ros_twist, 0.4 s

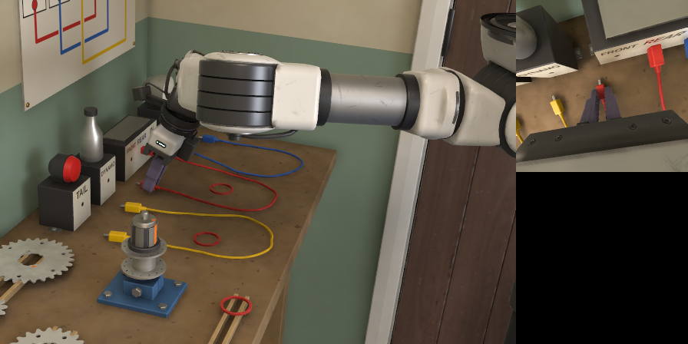R 773 -214 16, 36 -4 -93, -12 -99 0, 12. Base. Camera 453 935 586, 11 -90 -41, -99 -15 8

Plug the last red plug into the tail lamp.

twist: {linear: {x: 0.008, y: 0.082, z: 0.147}, angular: {x: 0.00, y: 0.00, z: 0.00}}
gripper: {position: 0.000}
cmd_vel: {linear: {x: 0.000, y: 0.000}, angular: {z: 0.000}}
